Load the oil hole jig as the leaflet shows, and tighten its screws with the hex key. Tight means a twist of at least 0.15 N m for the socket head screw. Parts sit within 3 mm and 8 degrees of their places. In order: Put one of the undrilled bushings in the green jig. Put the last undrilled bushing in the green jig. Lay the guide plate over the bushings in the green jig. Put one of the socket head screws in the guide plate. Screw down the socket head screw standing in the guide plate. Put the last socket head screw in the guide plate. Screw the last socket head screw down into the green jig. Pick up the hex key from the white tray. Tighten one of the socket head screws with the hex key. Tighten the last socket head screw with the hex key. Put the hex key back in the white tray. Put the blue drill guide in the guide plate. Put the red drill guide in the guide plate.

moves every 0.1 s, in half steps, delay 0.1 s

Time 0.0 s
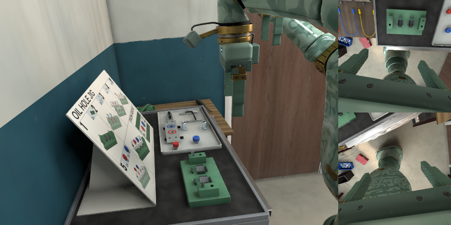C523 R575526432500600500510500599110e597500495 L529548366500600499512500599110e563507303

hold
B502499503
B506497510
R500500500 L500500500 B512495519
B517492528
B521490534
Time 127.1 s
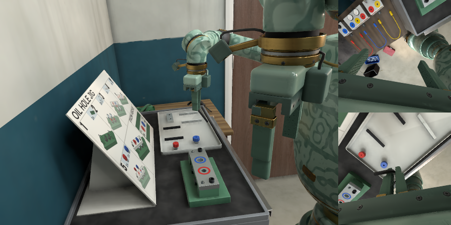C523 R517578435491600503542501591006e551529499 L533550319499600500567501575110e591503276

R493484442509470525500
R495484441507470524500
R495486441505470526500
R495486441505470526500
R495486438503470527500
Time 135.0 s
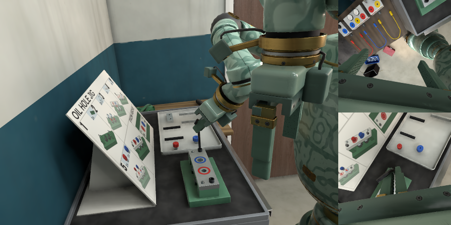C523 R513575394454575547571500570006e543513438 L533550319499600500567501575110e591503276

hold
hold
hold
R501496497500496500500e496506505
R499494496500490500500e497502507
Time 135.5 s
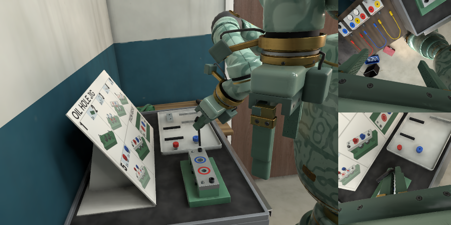C523 R513574393453576546570500572006e543513439 L533550319499600500567501575110e591503276

R500494493500482500500e500496507
R501492487500476500500
R501492480500468500500
R500492478500464500500
R501494476500462500500
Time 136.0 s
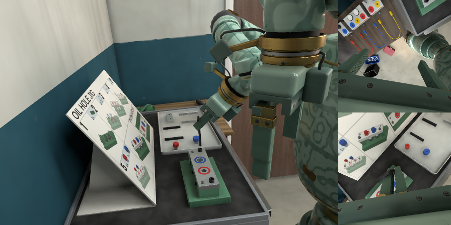C523 R513572390444576534552500586005e543512442 L533550319499600500567501575110e591503276

R501494473500462500500
R501496473500462500500e493508519
R502496474500462500500e492512520
R502498474500460500500
R501498473500460500500
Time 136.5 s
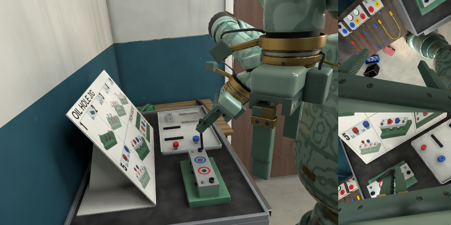C523 R513571382435575510515500599005e541513447 L533550319499600500567501575110e591503276

R503498472500462500500
R506498472500462500500
R506500472500462500500
R504502473500462500500
R506500472500462500500
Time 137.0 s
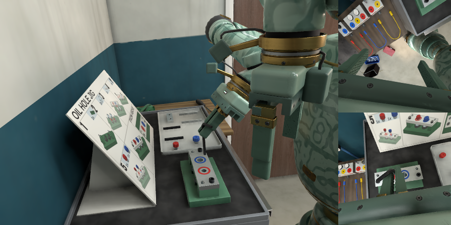C523 R514571374436575487480499598005e540516452 L533550319499600500567501575110e591503276

R507500474499462498500
R507502474499460498500
R507504474500460500500e489530527
R507504474498462501500
R507506474498464501500
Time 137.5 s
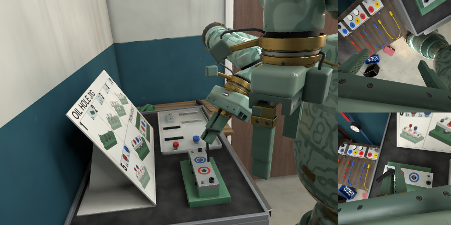C523 R516572367444575465447500585006e537523458 L533550319499600500567501575110e591503276

R507508478500468500500
R506508484500476500500
R504506488500484500500
R503506491500490500500
R502504496
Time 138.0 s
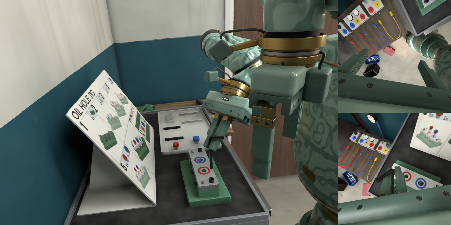C523 R517574363451575456433500574006e536527460 L533550319499600500567501575110e591503276

R502500499500498500500
hold
hold
R498500494
R498502487498500501500
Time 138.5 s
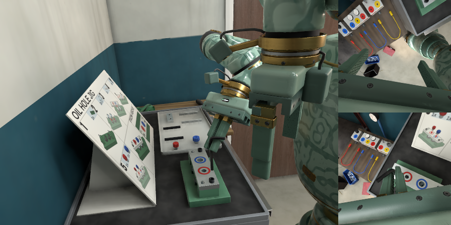C523 R517574362451575456432500574006e536527460 L533550319499600500567501575110e591503276

R496504479497500502500
R496504476497498502500
R497506481497498502500
R498506489
R501506497
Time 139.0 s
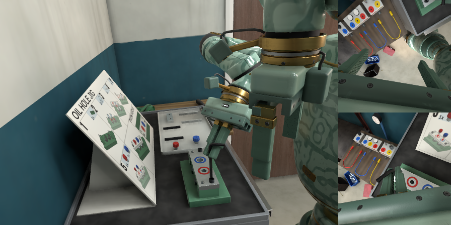C523 R515576358451574454432500573006e535529456 L533550319499600500567501575110e591503276

R502506499
hold
R502506499
hold
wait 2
R503506501502502499500
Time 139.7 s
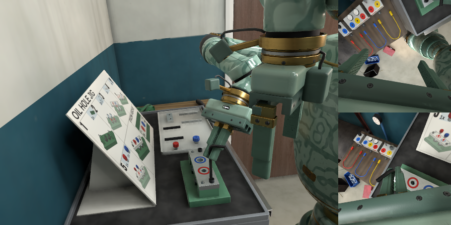C523 R516576358450573453432500573006e535529456 L533550319499600500567501575110e591503276

R504506502
hold
R505506504501502497500
hold
R505506504501504497500
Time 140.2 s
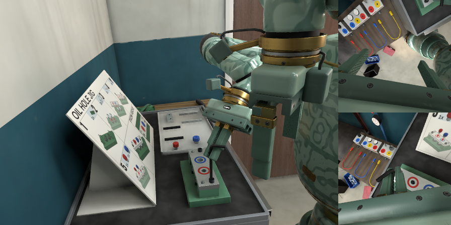C523 R516577358449573454433500574006e535529456 L533550319499600500567501575110e591503276

R502504503502506499500
R502504503503506498500
R502504503503506498500
R502500503502508499500
R502500503502508499500
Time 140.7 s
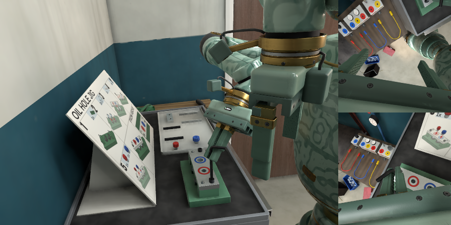C523 R516577358446573457438500578006e535528454 L533550319499600500567501575110e591503276

R501500502501506497500
R501500502502504499500
hold
R502500503500502500500
hold
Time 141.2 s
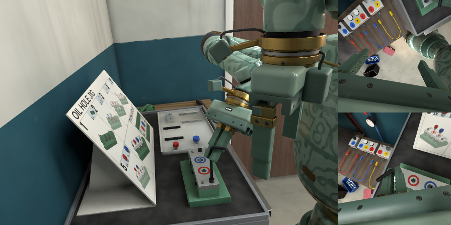C523 R516577358445573459440500580006e536528453 L533550319499600500567501575110e591503276

hold
R501500502502504499500
R501500502502510499500
R501502502502518499500
R499502503500524500500
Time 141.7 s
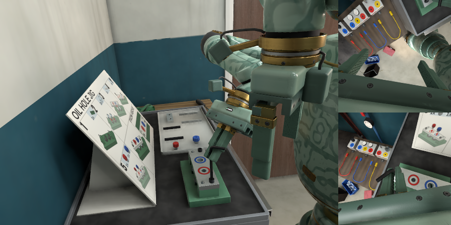C523 R516577358442573464448500585006e536526450 L533550319499600500567501575110e591503276

R499502503500526500500
R499500503500528500500
R499500503500528500500
R499500503500528500500e507494467
R499500503500526500500
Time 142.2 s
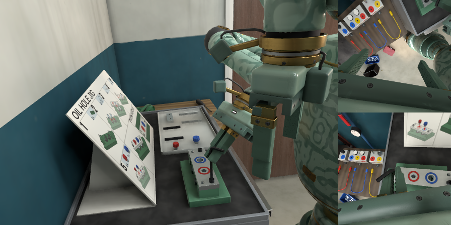C523 R516578359435573480470500595006e538523441 L533550319499600500567501575110e591503276

R499500503500528500500
R499500503500528500500
R499500503500528500500
R499500503500528500500
R499500503500528500500
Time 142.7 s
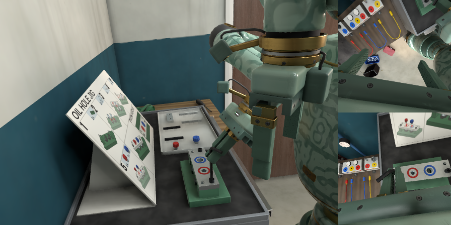C523 R516578359432573494491500600005e541521432 L533550319499600500567501575110e591503276

R499500503500524500500
R499500503500516500500
R499500503500510500500
hold
hold
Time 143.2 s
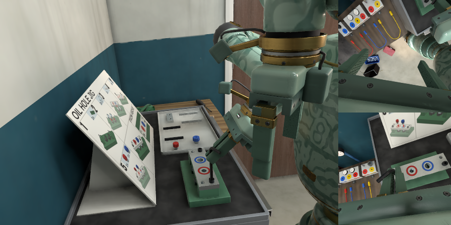C523 R516578359432573501503501600005e542520428 L533550319499600500567501575110e591503276

R498500501502496499500
R498498501502490499500
R500498500500484500500
R500498500500482500500
R500496500500486500500
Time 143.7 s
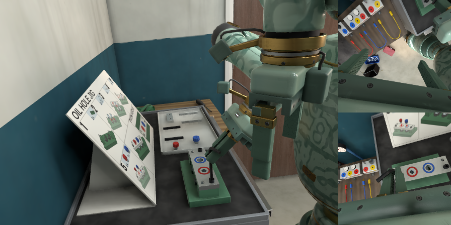C523 R515578359433574494492501600006e541521432 L533550319499600500567501575110e591503276

R503492501
R503486501
R503484501
R500486500
R500490500
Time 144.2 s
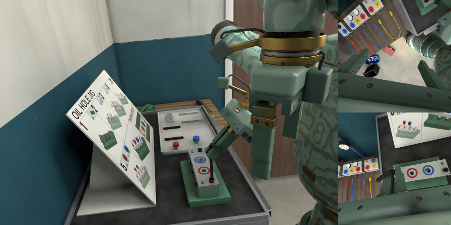C523 R516575359433574493490500599006e541519433 L533550319499600500567501575110e591503276

R500494500
hold
hold
hold
R501496509501502497500e497502507
R503492519501506494500e498498511
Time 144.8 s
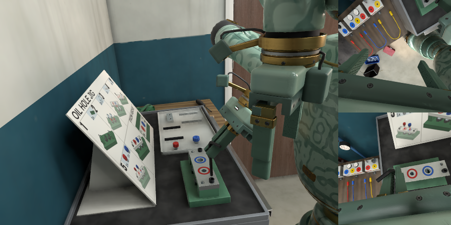C523 R515574359433574493490500600006e541519434 L533550319499600500567501575110e591503276

R504490536501512487500e497494521
R504490553501518483500e494494535
R502492568500524478500e492496546
R503498580498528475500
R506504585497530473500
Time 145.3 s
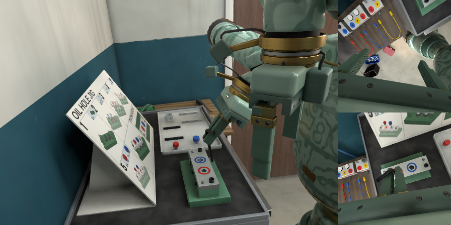C523 R516572376448585504510501599006e539518445 L533550319499600500567501575110e591503276

R507508587497528473500
R507510587497528473500
R506512585494528473500
R506514585492530474500e498526576
R507514582492530474500e500532577
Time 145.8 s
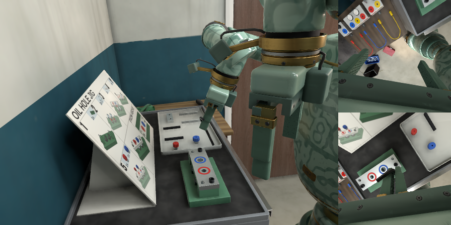C523 R517575399472595510536501593006e538522464 L533550319499600500567501575110e591503276

R507514582491528475500
R507516579489528476500
R507516579489528476500
R507516579486528476500
R506516578486528478500
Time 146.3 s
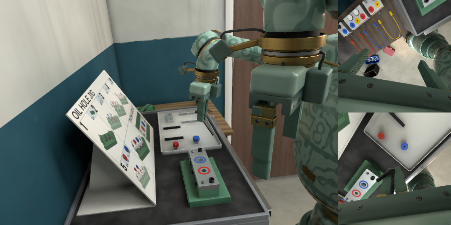C523 R519580420495600502559501581006e542531486 L533550319499600500567501575110e591503276

R504516579484530479500
R503516577484528479500
R505516576482528481500
R504518574481528482500
R504518574479528483500
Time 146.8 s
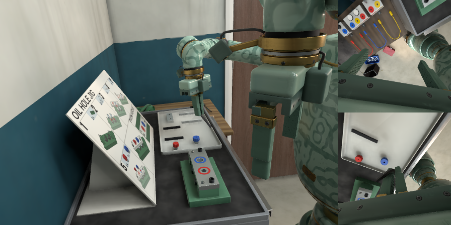C523 R519584438511599487576500565006e553540506 L533550319499600500567501575110e591503276

R501518574480528484500
R502518571478528486500
R500520572478528486500
R501520574478528488500
R500520572477528491500
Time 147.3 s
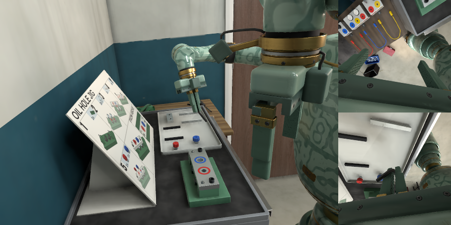C523 R519590460517590461591500541005e569547520 L533550319499600500567501575110e591503276

R500522572476528489500
R499524570474528491500
R496526570476528492500
R496528563478526496500
R496530555479522497500
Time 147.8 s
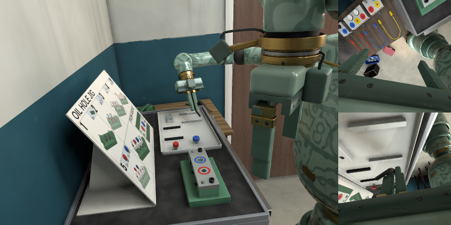C523 R518597478510578438599500517005e583551527 L533550319499600500567501575110e591503276

R497532543483518497500
R498530530489514498500
R499526517493508500500
R501520509
R501514502500502500500
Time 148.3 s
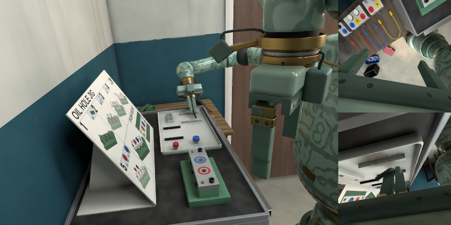C523 R518603484506572431600500508005e586553528 L533550319499600500567501575110e591503276

R500508500
hold
hold
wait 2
R502500499500500500521
hold
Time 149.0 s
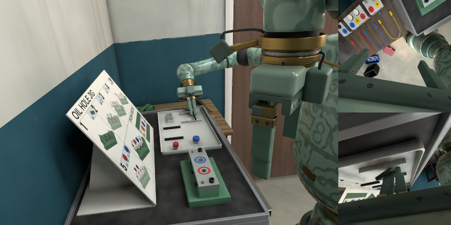C523 R517604484505573432600500508014e586553528 L533550319499600500567501575110e591503276

hold
hold
hold
hold
R500492500500500500513
R500486500500498500500
